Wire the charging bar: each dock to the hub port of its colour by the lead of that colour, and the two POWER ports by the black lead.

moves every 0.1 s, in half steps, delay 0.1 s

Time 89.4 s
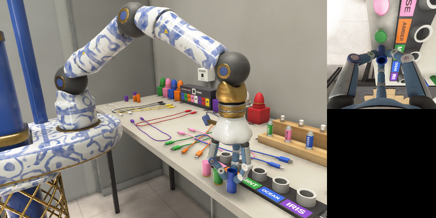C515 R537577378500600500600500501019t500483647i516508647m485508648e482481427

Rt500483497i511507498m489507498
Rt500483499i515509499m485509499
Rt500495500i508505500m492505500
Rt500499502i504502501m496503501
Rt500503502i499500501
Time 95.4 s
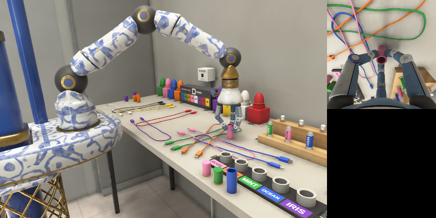C515 R558577459500600500600500501019t500483647i516508648m484508648e486477468

R500476500t500502500i497499498m503499498
R500452500t500503500i495499497m504498497
R496426496t500504500i492498496m506497497
R493406486t500506499i489496495m509496496
R484408461t500507498i487495494m512495495
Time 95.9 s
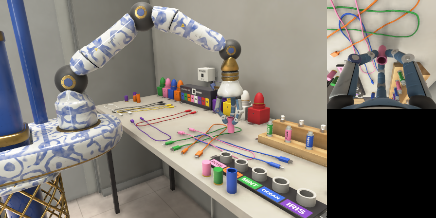C515 R557565459500600499600500501020t500483648i516510647m483509647e481471467

R475426437t500508496i485493493m515494494
R472452415
R473470403
R475482395
R477488393t500501499i497496499m505498498
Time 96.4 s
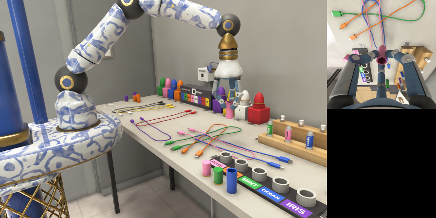C515 R551550439500600500600500502019t500484647i515510647m484509648e476464458

R479494393t500502498i495494499m508496497
R481498393t500503497i493493497m510495495
R483500391t500505497i489492496m512494494
R483500393t500508497i486493494m514494493
R483502395t500510496i483494491m515494492
